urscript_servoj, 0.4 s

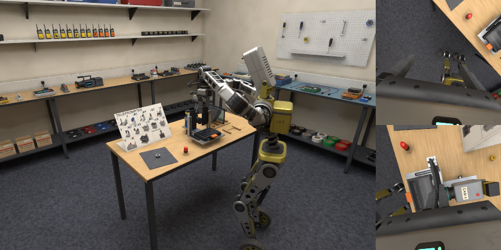R joints 103 35 -101 76 -71 71 -24, 566 -142 241, 16 30 -94, 89 -46 0, 5. L joints 154 57 -120 101 -54 109 -139, 350 301 437, 0 0 -100, 0 -100 0, 110. Torso joints 433. Base. Camera -51 1502 874, 36 -85 -39, -92 -38 -1
servoj([1.7941, 0.6062, -1.7664, 1.3271, -1.2389, 1.2306, -0.4160]) # right
rq_move(244) # right
servoj([2.6865, 1.0000, -2.1017, 1.7612, -0.9387, 1.9060, -2.4298]) # left
rq_move(0) # left
set_torso([0.433])
set_base([0.000, 0.000, 0.0000])

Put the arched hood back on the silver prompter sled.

servoj([1.7366, 0.6083, -1.8219, 1.3451, -1.2648, 1.1326, -0.4197]) # right
rq_move(255) # right
servoj([2.6865, 0.9999, -2.1018, 1.7624, -0.9386, 1.9055, -2.4289]) # left
set_base([0.000, 0.000, -0.0003])
